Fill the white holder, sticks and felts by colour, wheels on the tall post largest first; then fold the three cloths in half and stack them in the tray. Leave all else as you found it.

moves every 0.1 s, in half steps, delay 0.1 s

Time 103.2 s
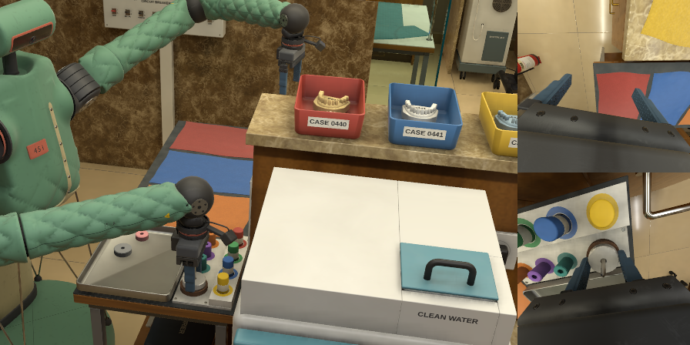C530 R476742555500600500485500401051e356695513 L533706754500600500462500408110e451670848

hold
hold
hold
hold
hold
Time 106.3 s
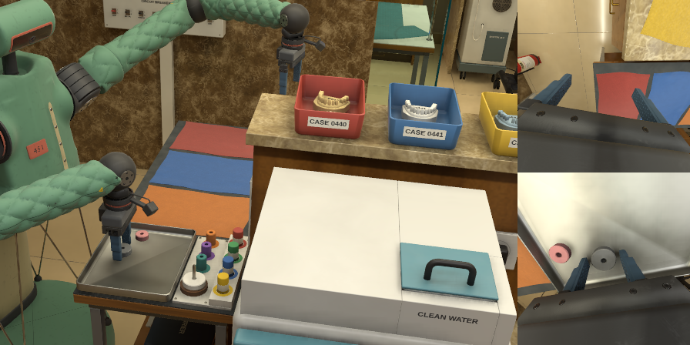C530 R430747587500600500485500401056e332697508 L533706754500600500462500408110e451670848

R498498498500500500497
hold
hold
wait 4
R498498500500500500497
hold
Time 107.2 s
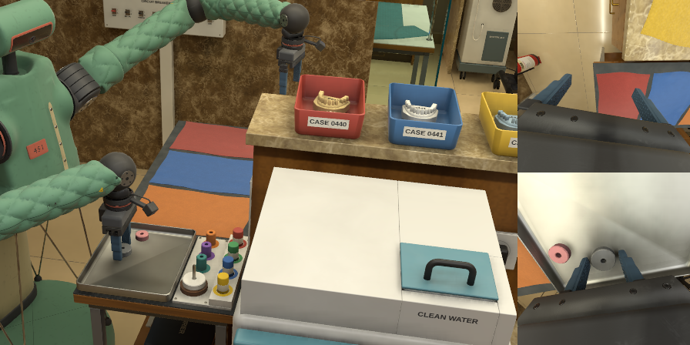C530 R430747587500600500485500401050e332697508 L533706754500600500462500408110e451670848

R498498500500500500497
hold
R498498500500500500497
hold
R498496500500500500497
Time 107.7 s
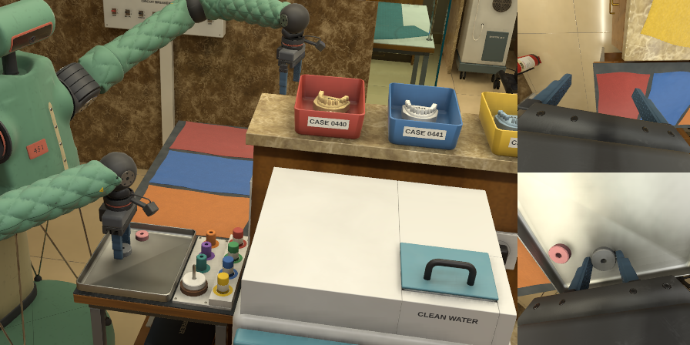C530 R430747587500600500485500401044e332697508 L533706754500600500462500408110e451670848

hold
R498498500500500500497
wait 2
R498498498500500498497
hold
R498498500500500500500
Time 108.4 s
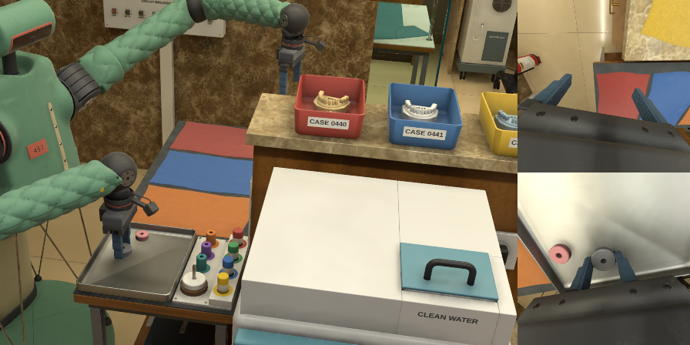C530 R431747587500600500485500401041e332697508 L533706754500600500462500408110e451670848

hold
hold
R496490500
R496482500
R498472498
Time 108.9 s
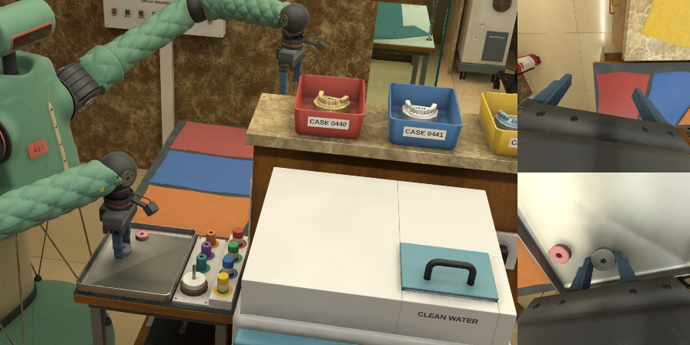C530 R430747587500600500485500401041e332697508 L533706754500600500462500408110e451670848

R500462498
R508452494
R517446487
R531448476e520478505
R544454466
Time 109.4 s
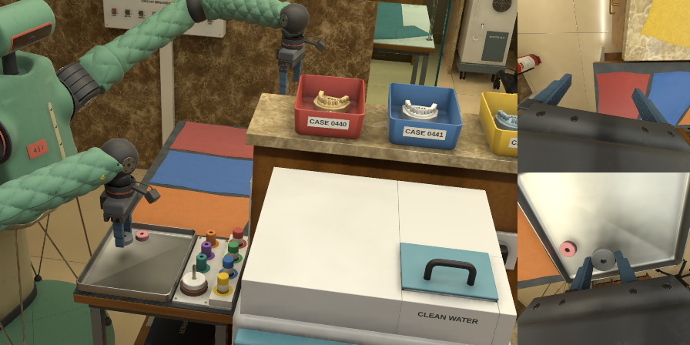C530 R432737586500600500485500401041e334694508 L533706754500600500462500408110e451670848

R556462459
R563474453
R567480450
R569484450e545490511
R569484450
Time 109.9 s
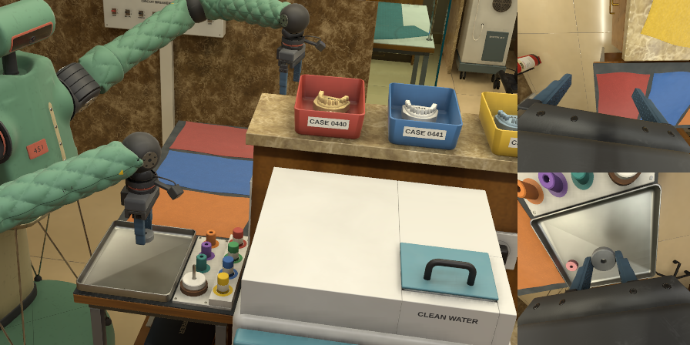C530 R448728575500600500485500401041e341691510 L534706754500600500462500408110e451670848

R571484448
R569486450
R567488450
R559494453e543496512
R552500459e541496512
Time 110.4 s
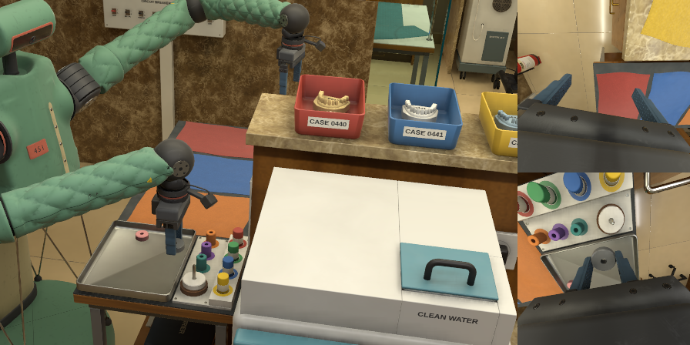C530 R466725562500600500485500401041e351689513 L534706754500600500462500408110e451670848

R536506470
R521512481
R511512489
R504508494
hold
